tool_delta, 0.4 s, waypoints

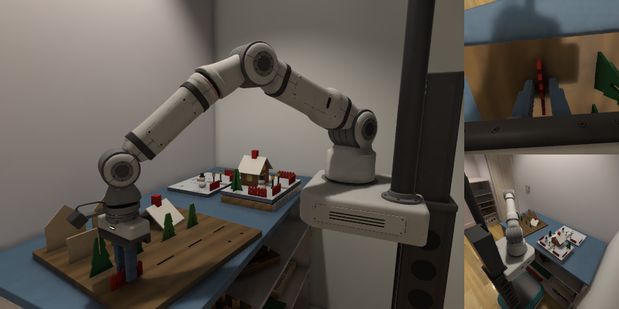R -221 346 554, 0 100 0, -82 0 58, 20. Base. Camera 387, 0 17 98, 100 0 0

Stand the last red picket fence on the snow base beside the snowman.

R500500501500500500480
